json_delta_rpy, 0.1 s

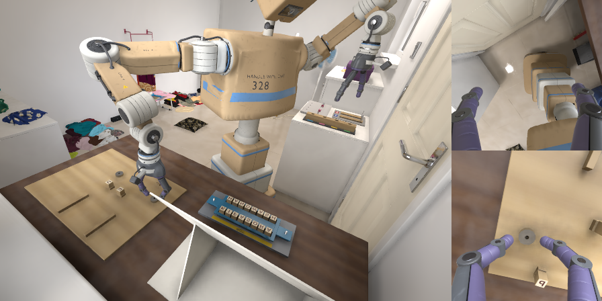R 170 -518 777, -1 0 -100, -77 -64 1, 38, tips 0 -28 146, 0 27 146. L 308 200 1090, 0 0 -100, 0 -100 0, 126, tips 0 75 146, 0 -74 147. Base. Camera 693 -632 1292, -68 50 -54, 54 84 10

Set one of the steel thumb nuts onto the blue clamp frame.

{"right": {"position": {"x": 0.0, "y": -0.1, "z": -2.7}, "rotation": {"roll": 0.5, "pitch": -0.1, "yaw": 0.3}}}
